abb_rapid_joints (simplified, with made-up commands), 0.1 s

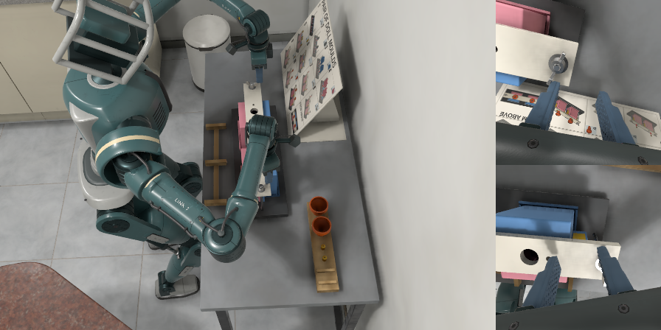R joints 87 59 -80 122 -87 97 -125, 381 -228 179, 0 1 -100, 14 -99 -1, 46. L joints 99 38 -95 101 -83 89 52, 460 145 178, 0 0 -100, 18 98 0, 45. Torso joints 359. Base. Camera 214 -969 1378, 9 54 -84, 97 -24 -5
T_ROB_R: MoveAbsJ [86.9,59.2,-79.8,121.8,-87.3,96.7,-125.5], v10, fine, tool0;
T_ROB_R: g_MoveTo 46.0;
T_ROB_L: MoveAbsJ [98.6,37.5,-95.3,100.6,-83.2,88.9,52.5], v10, fine, tool0;
T_ROB_L: g_MoveTo 45.4;
Set_torso [358.9];
Set_base [0.0,0.0,0.0];

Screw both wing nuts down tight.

T_ROB_R: MoveAbsJ [86.5,64.3,-79.1,124.6,-87.0,96.9,-129.7], v300, fine, tool0;
T_ROB_R: g_MoveTo 46.4;
T_ROB_L: MoveAbsJ [98.9,37.0,-95.0,105.2,-83.3,88.2,59.0], v200, fine, tool0;
T_ROB_L: g_MoveTo 45.8;
Set_base [0.0,-0.1,0.0];
